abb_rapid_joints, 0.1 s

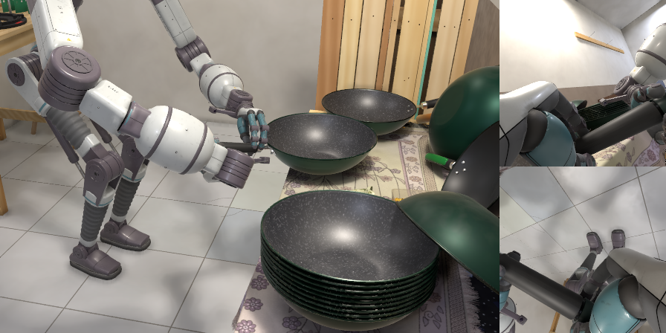R joints 86 42 -89 69 -44 95 -113, 561 -155 671, -65 71 28, -34 7 -94, 20, tips 21 35 153, 30 75 154, 5 76 153. L joints 40 29 -43 100 -46 5 88, 657 -55 649, 42 -67 -61, -58 32 -75, 23, tips 22 -37 153, 30 -80 155, 6 -80 154. Torso joints 373. Base. Camera 1251 -1411 1347, -36 81 -46, 91 42 2
T_ROB_R: MoveAbsJ [86.0,41.9,-89.1,69.2,-44.5,94.5,-112.5], vmax, fine, tool0;
T_ROB_R: g_MoveTo 20.2;
T_ROB_R: Set_thumb [21.3,35.0,152.6];
T_ROB_R: Set_index [30.3,75.1,153.8];
T_ROB_R: Set_middle [5.3,76.0,152.5];
T_ROB_L: MoveAbsJ [40.2,29.3,-42.6,99.9,-46.1,5.3,87.9], vmax, fine, tool0;
T_ROB_L: g_MoveTo 22.6;
T_ROB_L: Set_thumb [22.2,-37.3,152.9];
T_ROB_L: Set_index [29.8,-80.4,154.7];
T_ROB_L: Set_middle [6.3,-80.3,154.2];
Set_torso [373.2];
Set_base [0.0,0.0,0.0];

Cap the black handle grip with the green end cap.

T_ROB_R: MoveAbsJ [85.2,41.4,-88.6,67.5,-42.9,95.8,-113.3], vmax, fine, tool0;
T_ROB_R: g_MoveTo 4.5;
T_ROB_R: Set_thumb [24.0,49.0,149.5];
T_ROB_R: Set_index [29.9,65.7,150.8];
T_ROB_R: Set_middle [5.8,73.3,151.8];
T_ROB_L: MoveAbsJ [40.2,29.5,-42.5,100.1,-46.1,5.5,88.0], vmax, fine, tool0;
T_ROB_L: g_MoveTo 8.0;
T_ROB_L: Set_thumb [23.7,-56.8,146.9];
T_ROB_L: Set_index [29.9,-65.7,150.4];
T_ROB_L: Set_middle [6.1,-75.4,152.2];
Set_base [0.0,-0.1,0.0];
